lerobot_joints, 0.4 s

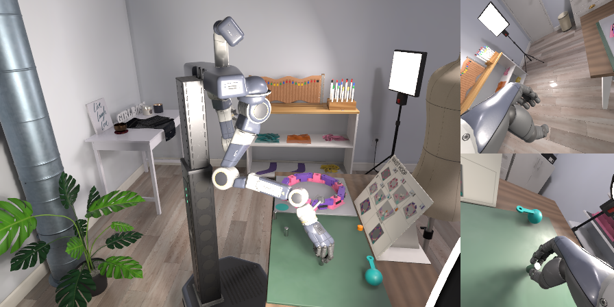R joints -3 -22 50 96 -4 -49 36, 206 -522 46, -1 0 -100, 28 -96 0, 9, tips 16 34 124, 24 57 125, 6 60 125, -10 40 62, -21 39 56. L joints 33 13 39 109 26 -103 -59, 303 470 212, 0 0 -100, -100 -8 0, 49, tips 15 -15 124, 21 -79 125, 4 -79 125, -12 -79 122, -28 -81 109. Torso joints 693. Base. Camera -400 -1278 849, 31 87 -38, 94 -35 -4
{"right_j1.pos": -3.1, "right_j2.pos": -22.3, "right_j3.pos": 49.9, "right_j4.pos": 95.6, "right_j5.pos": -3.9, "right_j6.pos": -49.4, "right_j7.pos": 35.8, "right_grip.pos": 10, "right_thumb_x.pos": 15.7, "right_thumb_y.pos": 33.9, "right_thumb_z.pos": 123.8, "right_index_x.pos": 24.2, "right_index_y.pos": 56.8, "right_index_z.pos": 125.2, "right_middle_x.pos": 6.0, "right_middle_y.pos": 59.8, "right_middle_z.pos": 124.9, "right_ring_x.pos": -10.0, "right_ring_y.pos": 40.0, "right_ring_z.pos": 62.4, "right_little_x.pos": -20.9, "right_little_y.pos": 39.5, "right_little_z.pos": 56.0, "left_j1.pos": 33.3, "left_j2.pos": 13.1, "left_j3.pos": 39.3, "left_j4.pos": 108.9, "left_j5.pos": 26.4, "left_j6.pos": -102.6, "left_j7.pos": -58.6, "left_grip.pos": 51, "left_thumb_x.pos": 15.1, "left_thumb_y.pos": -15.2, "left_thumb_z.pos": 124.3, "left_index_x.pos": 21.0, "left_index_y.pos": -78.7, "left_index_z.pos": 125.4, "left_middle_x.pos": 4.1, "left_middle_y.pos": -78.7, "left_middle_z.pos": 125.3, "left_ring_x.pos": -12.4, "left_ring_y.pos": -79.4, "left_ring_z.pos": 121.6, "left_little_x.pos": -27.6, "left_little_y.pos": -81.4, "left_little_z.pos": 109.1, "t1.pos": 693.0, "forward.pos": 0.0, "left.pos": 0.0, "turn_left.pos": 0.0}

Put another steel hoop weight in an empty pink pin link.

{"right_j1.pos": -3.1, "right_j2.pos": -22.8, "right_j3.pos": 50.7, "right_j4.pos": 99.2, "right_j5.pos": -2.7, "right_j6.pos": -52.6, "right_j7.pos": 34.5, "right_grip.pos": 0, "right_thumb_x.pos": 15.8, "right_thumb_y.pos": 42.7, "right_thumb_z.pos": 121.2, "right_index_x.pos": 22.7, "right_index_y.pos": 51.7, "right_index_z.pos": 123.6, "right_middle_x.pos": 5.9, "right_middle_y.pos": 53.8, "right_middle_z.pos": 122.5, "right_ring_x.pos": -9.9, "right_ring_y.pos": 40.5, "right_ring_z.pos": 58.1, "right_little_x.pos": -20.7, "right_little_y.pos": 39.8, "right_little_z.pos": 52.4, "left_j1.pos": 33.4, "left_j2.pos": 13.1, "left_j3.pos": 39.3, "left_j4.pos": 108.8, "left_j5.pos": 26.4, "left_j6.pos": -102.6, "left_j7.pos": -58.6, "left_grip.pos": 51, "left_thumb_x.pos": 15.3, "left_thumb_y.pos": -14.7, "left_thumb_z.pos": 124.1, "left_index_x.pos": 21.0, "left_index_y.pos": -79.0, "left_index_z.pos": 125.5, "left_middle_x.pos": 4.1, "left_middle_y.pos": -78.2, "left_middle_z.pos": 125.4, "left_ring_x.pos": -12.5, "left_ring_y.pos": -79.2, "left_ring_z.pos": 121.6, "left_little_x.pos": -27.5, "left_little_y.pos": -81.3, "left_little_z.pos": 109.1, "t1.pos": 693.1, "forward.pos": 0.0, "left.pos": 0.0, "turn_left.pos": 0.0}
